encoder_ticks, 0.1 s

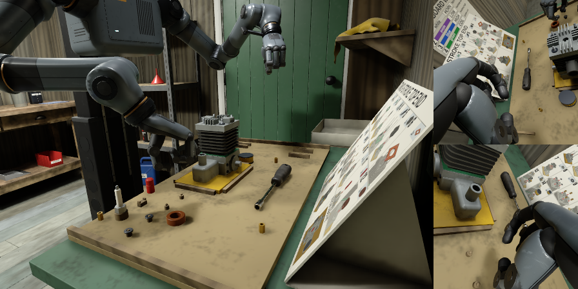R joints -3 49 -22 113 56 -52 -23, 473 -242 98, 1 0 -100, 66 75 0, 11, tips 17 27 108, 26 65 109, 6 44 75, -13 40 66. L joints 16 49 -13 122 69 -78 -16, 517 195 284, 0 0 -100, -55 84 0, 10, tips 18 -28 107, 26 -65 109, 6 -44 75, -13 -40 67. Torso joints 800. Base. Camera 848 -650 301, -53 81 -26, 84 54 -5
2013,2609,1797,3336,2687,1457,1792,11,17,27,108,26,65,109,6,44,75,-13,40,66,2225,2609,1901,3433,2828,1163,1868,10,18,-28,107,26,-65,109,6,-44,75,-13,-40,67,800,0,0,2048

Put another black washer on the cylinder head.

2032,2646,1805,3227,2875,1468,1548,11,17,27,108,25,65,109,6,44,74,-13,40,66,2226,2609,1901,3433,2829,1162,1868,10,18,-28,107,26,-65,109,6,-44,75,-13,-40,66,800,0,0,2048
